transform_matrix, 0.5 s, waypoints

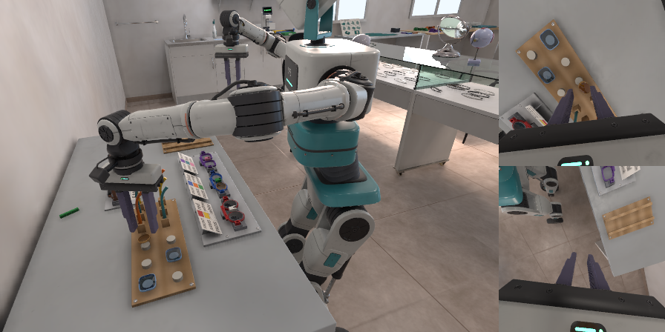R 319 -369 220, 0 0 -100, 97 -23 0, 28. L 559 328 58, 0 0 -100, 99 -17 0, 42. Base. Camera 318 915 534, -4 -88 -48, -100 6 -3
right matrix: 0.226 0.974 -0.003 0.319 0.974 -0.226 0.004 -0.369 0.003 -0.004 -1.000 0.220; gripper: 0.028
left matrix: 0.165 0.986 0.003 0.559 0.986 -0.165 0.000 0.328 0.000 0.003 -1.000 0.058; gripper: 0.042
base: 0.000 0.000 0.000

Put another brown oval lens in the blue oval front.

right matrix: 0.227 0.974 -0.004 0.319 0.974 -0.227 0.003 -0.369 0.002 -0.005 -1.000 0.220
left matrix: -0.189 0.982 0.000 0.567 0.982 0.189 0.000 0.324 0.000 0.000 -1.000 0.052
